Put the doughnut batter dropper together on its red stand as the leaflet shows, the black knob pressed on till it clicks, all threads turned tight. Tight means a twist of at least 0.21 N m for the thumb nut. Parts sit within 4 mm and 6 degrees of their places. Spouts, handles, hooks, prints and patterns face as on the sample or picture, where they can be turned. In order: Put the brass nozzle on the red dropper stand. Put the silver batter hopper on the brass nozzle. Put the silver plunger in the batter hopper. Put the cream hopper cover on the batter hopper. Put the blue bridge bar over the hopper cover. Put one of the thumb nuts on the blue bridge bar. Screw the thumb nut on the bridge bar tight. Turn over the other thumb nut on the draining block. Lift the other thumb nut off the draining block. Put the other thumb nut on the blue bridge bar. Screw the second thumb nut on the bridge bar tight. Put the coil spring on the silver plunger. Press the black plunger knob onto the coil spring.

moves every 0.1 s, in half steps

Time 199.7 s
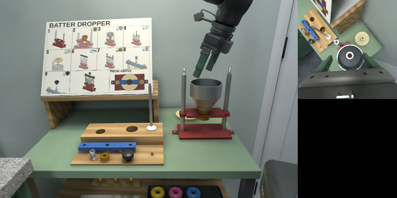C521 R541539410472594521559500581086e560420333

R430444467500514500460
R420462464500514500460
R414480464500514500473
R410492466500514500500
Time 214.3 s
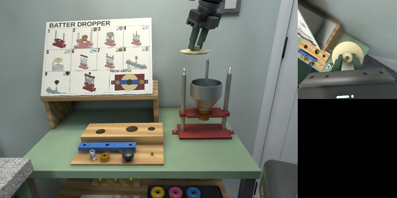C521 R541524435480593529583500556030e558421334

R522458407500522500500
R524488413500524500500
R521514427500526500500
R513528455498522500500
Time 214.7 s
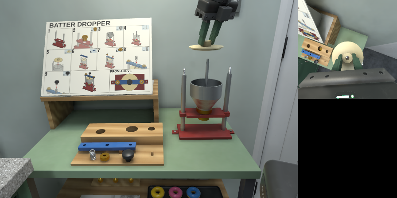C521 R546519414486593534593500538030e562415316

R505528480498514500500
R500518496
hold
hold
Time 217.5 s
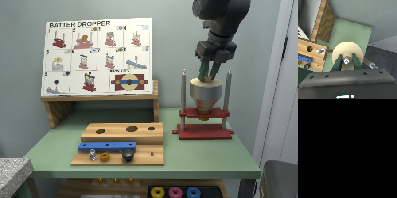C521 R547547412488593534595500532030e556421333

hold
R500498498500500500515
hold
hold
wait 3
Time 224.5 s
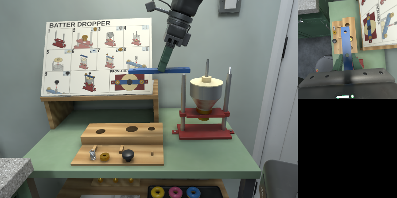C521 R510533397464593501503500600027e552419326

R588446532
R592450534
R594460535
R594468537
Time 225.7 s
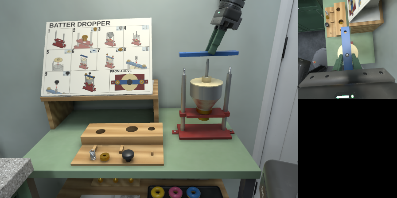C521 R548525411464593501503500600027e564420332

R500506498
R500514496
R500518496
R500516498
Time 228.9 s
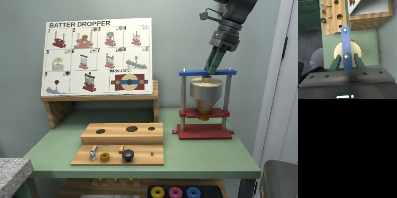C521 R548541411464593501503500600042e563424341

hold
hold
hold
R506484498
R508466499
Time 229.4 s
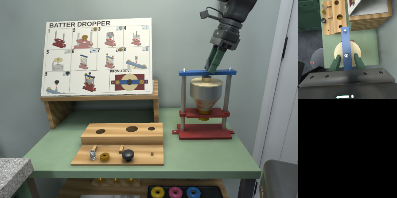C521 R549539411464593501503500600042e563423340

R490450497500500494500
R464444498501500490500
R430458497501502490500
R408478500501502492500
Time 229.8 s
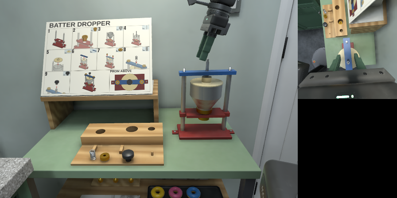C521 R541530411470595501504500600042e560420333

R400498493499500492500
R401508485499502490500
R403518475501502490500
R406526465501500492500
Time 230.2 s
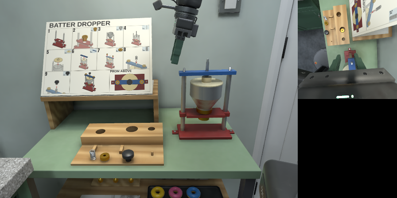C521 R516532408478598501505500600042e550422333

R413534458500500494500
R417538454500502494500
R421538450500502494500
R421542446498500494500
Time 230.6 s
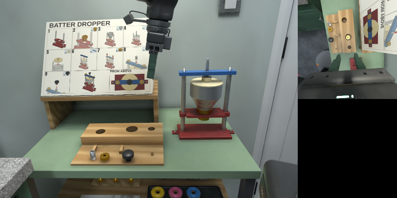C521 R498541398483599501506500600042e540424332

R426544445500500494500
R428546445500502494500
R430548443500502496500
R432554445500500496500
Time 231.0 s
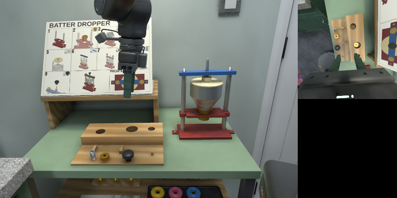C521 R483550388487599501507500600042e528428331

R435558447498500494500
R439564450499502492500
R445570454501502492500
R451576459501500492500
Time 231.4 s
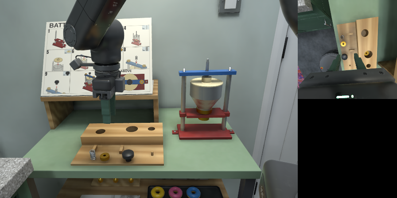C521 R468567376494600501507500600042e513436331

R464580469499500492500
R477578478499502492500
R489560489
R498538496500500498500
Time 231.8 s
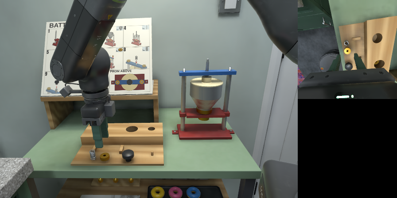C521 R463582373500600500508500600042e500447332

R502516498
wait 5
R502498500
hold
hold
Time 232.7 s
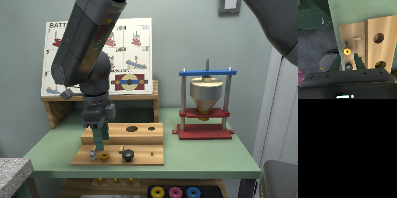C521 R463583373500600500508500600042e499449333

hold
R502512498
R500526498
R500542498
R500550498
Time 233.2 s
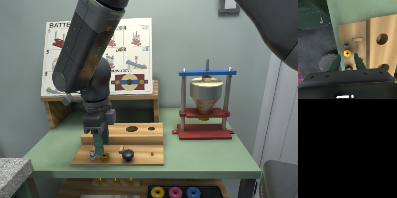C521 R463589373500600500508500600042e496453335

R502542500
R502528500
R502514498
hold
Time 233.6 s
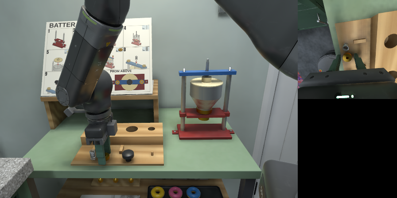C521 R463596373500600500508500600042e493458337

hold
R502498500500500500475
hold
hold
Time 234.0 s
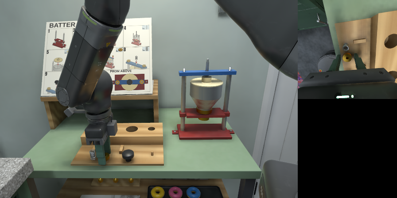C521 R463596373500600500508500600042e493458337

R500498498
hold
hold
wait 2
R502484498500496500500
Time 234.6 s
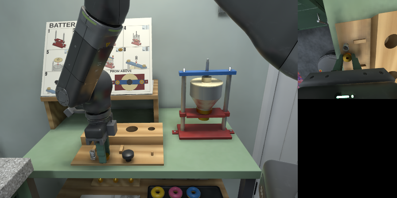C521 R463596373500600500508500600026e493458337

R506470500500492500500
R518454505500480500500
R533444510500470500500
R553432518500468500500
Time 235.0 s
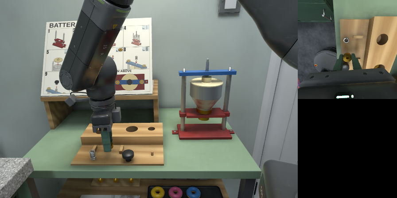C521 R468585374500600500490500600026e499451335

R567426523500470500500
R572424525500474500500
R574426525500478500500
R574428525500480498500
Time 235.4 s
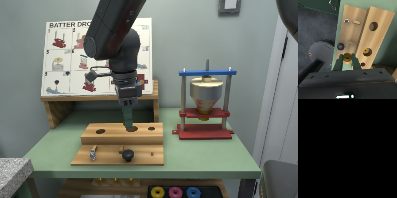C521 R484569380499600500472500596026e514438335

R576430525502480498500
R576430525502482500500
R579430523500482500500
R578432525500480498500
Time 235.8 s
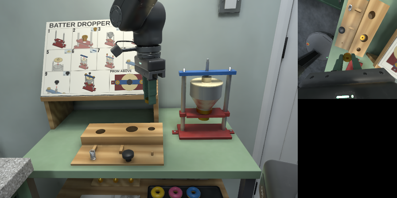C521 R499556385499600500460500591026e530427332

R578434527500480498500
R578434527500478500500
R580436528500476500500
R582438528500476498500
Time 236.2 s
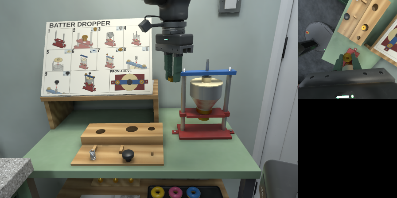C521 R519540392499600500443500582026e544421327

R582440530500474498500
R584444532500470500500
R586448532500468500500
R586456532500468498500
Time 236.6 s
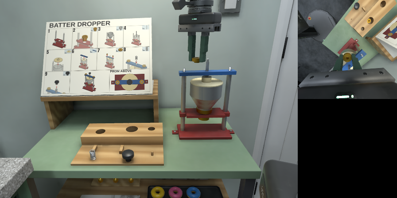C521 R538528399499600500426500567026e554418324

R584464534500466498500
R586472536502468500500
R586482536502472500500
R584500534500472498500
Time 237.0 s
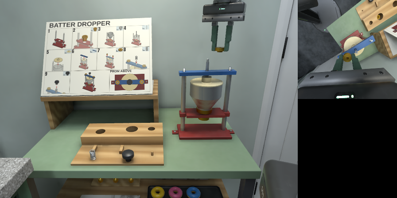C521 R557523407499600500412499548026e560418326

R574516531500470498500
R547526519500474500500
R520526507502482500500
R504518498
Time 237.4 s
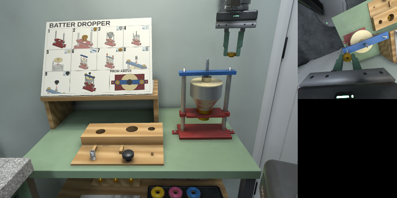C521 R566528411500600500405500532026e563420332

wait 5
R498498498
hold
R498500498
hold
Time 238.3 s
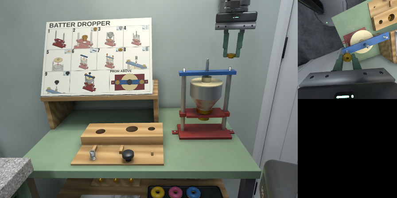C521 R565529411500600500405500533026e563420333

hold
R500510496
R500522496
R500528498500498500500
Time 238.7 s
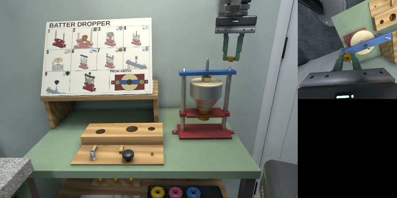C521 R565531410500600500405500533026e562420334

R500526498
R500520498
R500514498
R500512498
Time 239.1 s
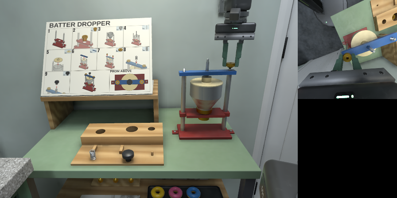C521 R565537410500600500405500532026e562422336

R500510498
hold
hold
R500502496500546500500
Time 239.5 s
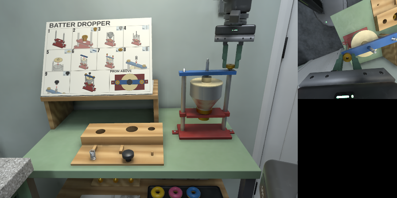C521 R565538410500600500407500536026e562422337

R500502496500592500500
R500502496500608500500
R500502496500610500500
R500502496500612500500
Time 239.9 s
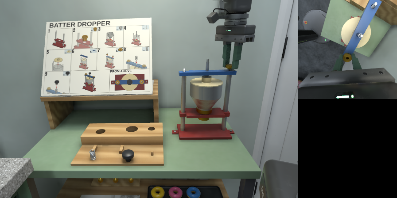C521 R565538410500600500462500592026e562422337

R500502496500612500500
R500502496500610500500
R500502496498610500500
R500502496498610500500
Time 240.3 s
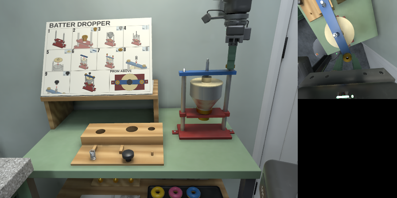C521 R565538410500600500543500591026e562422337

R500502496500610500500
R498502496500610500500
R498502496498610500500
R498502496498610500500
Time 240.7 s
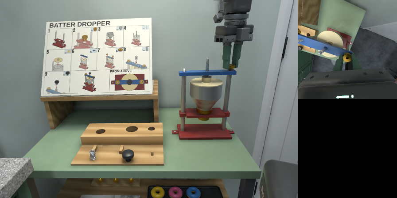C521 R565538410500600500595500530026e562422337

R498502496500612500500
R498502496500612500500
R498502496500610500500
R498502496500610500500
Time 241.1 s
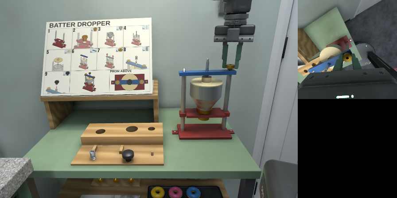C521 R565538410500600500586500450026e562422337

R498502496498610500500
R498502496498610500500
R498502496500610500500
R498502496500610500500
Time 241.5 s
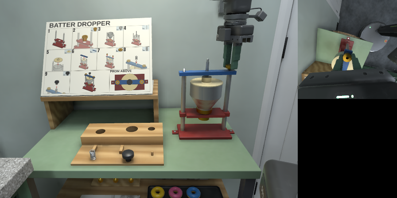C521 R565538410500600500521500402026e562422337

R498502496500610500500
R498502496500612500500
R498502498500612500500
R498502498500610500500
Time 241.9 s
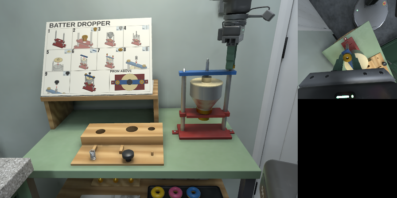C521 R565538410500600500442500419026e562422337

R498502498500602500512
R498502498500570500500
R498502498500534500500
hold
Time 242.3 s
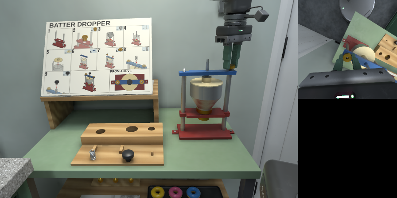C521 R565538410500600500413500451032e562422338

R498502498500494500500
R500498498500454500500
R500496496500414500500
R500498496500396500500
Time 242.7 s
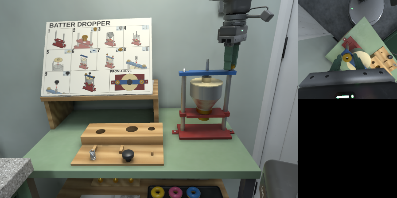C521 R565538410500600500435500424038e562422338

R500498498500392500500
R500498498500390500500
R500498498500390500500
R500498498500390500500
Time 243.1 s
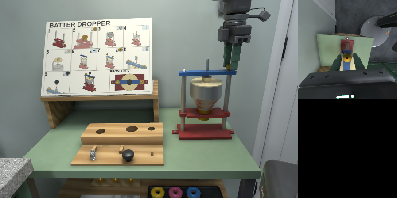C521 R565538410500600500522500402038e562422337

R500498498500392500500
R500498498500392500500
R500498498500390500500
R500500498498390500500
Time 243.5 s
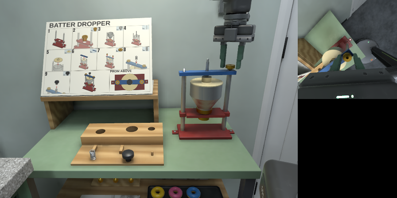C521 R565538410500600500587500450038e562422337

R500500498498392500500
R498498498500392502500
R498498496500390502500
R500500496500390500500
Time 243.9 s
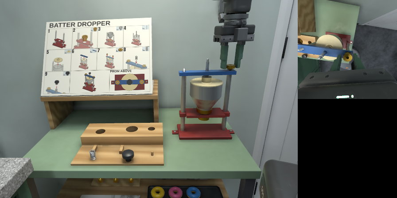C521 R565538410500600500595500531038e562422337

R500500498500392500500
R500498498500392500500
R500498498500392500500
R500498498500390500500
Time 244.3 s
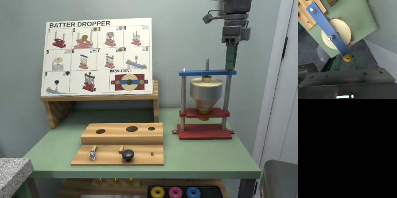C521 R565538410500600500551500586038e562422337

R500500498500390500500
R500500498500392500500
R500498498500392502500
R498498498500390502500
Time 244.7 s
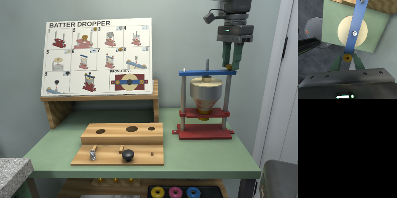C521 R565538410500600499471501596038e562422337

R500498498500390500500
R500500498500392500500
R500500498500396500483
R500498498502414500500
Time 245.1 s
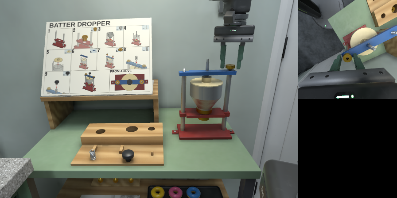C521 R565538410501600499407501537038e562422338

R498498498500438502500
R500498498500468500500
R500500498500490500500
hold
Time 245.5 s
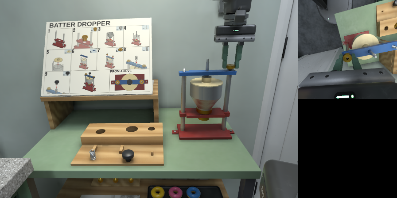C521 R565538410500600500401500517026e562422337

hold
R500500498500500500492
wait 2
R500500498500546500500
R500500498500592500500
R500500498500608500500
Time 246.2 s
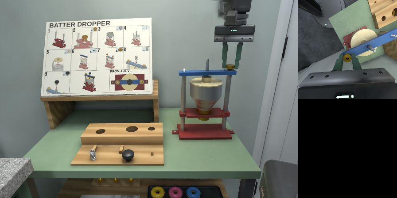C521 R565538410500600499413500549026e562422337

R500500498500610498500
R500500498500610498500
R500500498500608498500
R500500498500608500500
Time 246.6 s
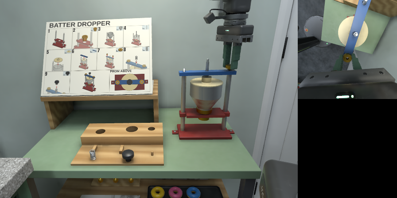C521 R565538410500600500477500597026e562422337

R502500496500610500500
R502500496500610498500
R502500496500608498500
R500500496500608500500
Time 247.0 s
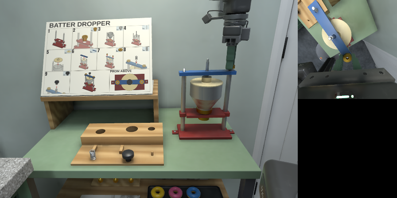C521 R565538410500600500547500588026e562422337

R500500496500610500500
R500500496500610500500
R500500496500610500500
R500500494500610500500
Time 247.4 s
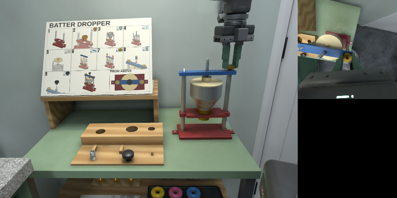C521 R565538411500600500597500524026e562422337

R500500494500608500500
R498500494498608500500
R498500494498610500500
R498500496500610500500
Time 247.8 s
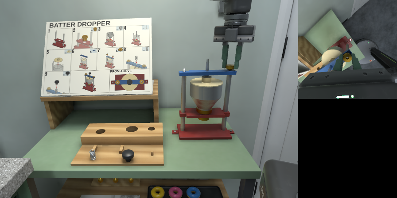C521 R565538411500600500584500445026e562422337

R498500496500608500500
R498500496500608500500
R498500496500610500500
R498500496500610500500
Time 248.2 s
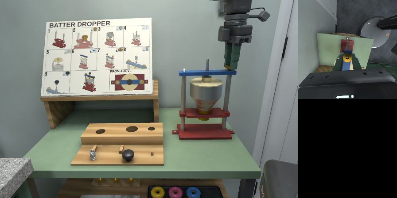C521 R566538410500600500505500400026e562422337

R498500496500610500500
R498500496500608500500
R498500496500604500512
R498500496500586500500
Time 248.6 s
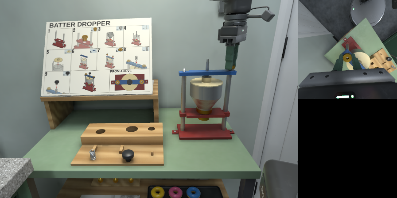C521 R566538410500600500431500428026e562422337

R498500498500562500500
R498500498500534500500
R498498498500504500500
R500498498500454500500
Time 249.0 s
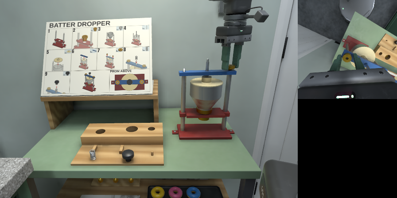C521 R565538410500600500413500451038e562422337

R500498498500412500500
R500498498500394500500
R500498498500390500500
R500500498500390500500
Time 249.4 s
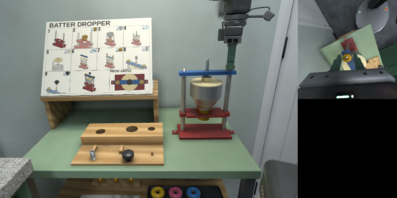C521 R565538410500600500471500404038e562422337

R500500498500392500500
R498498498500392500500
R498498498500390500500
R500500498500390500500
